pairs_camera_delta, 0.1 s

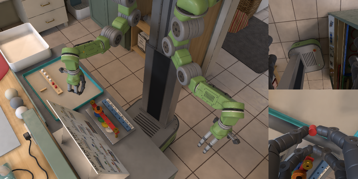R -304 5 1302, -4 64 77, 39 -70 60, 8, tips 18 -13 146, 18 12 146, -18 4 146, -18 -7 146. L 376 239 1122, -2 63 77, -86 38 -34, 126, tips 18 74 147, 18 -74 147, -18 -74 147, -18 74 147. Base. Camera 1135, 2 -63 -77

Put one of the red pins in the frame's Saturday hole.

R: position x=+67 y=+11 z=-5 rotation rx=+0.1 ry=+0.5 rz=-0.4 grip=-8 thumb thumb_x=+0 thumb_y=+11 thumb_z=-5 index index_x=+0 index_y=-16 index_z=-7 middle middle_x=+0 middle_y=-15 middle_z=-8 ring ring_x=+0 ring_y=+15 ring_z=-7 | L: position x=+0 y=+0 z=+1 rotation rx=+0.1 ry=+0.0 rz=+0.0
